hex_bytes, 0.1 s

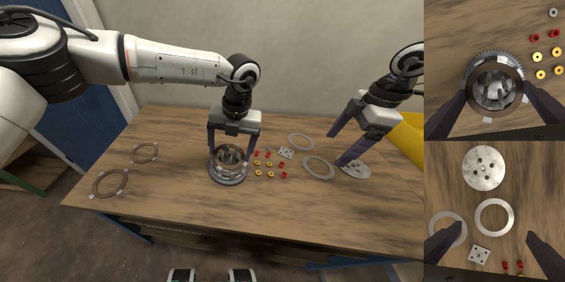R 403 343 306, 0 100 0, -35 0 -94, 121. L 58 368 299, 0 100 0, 97 0 -24, 107. Base. Head 0 46. Camera 455, 0 72 70, 100 0 0

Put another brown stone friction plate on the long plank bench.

8008008008008008000D38007FD76C8008008003C3800800800800800
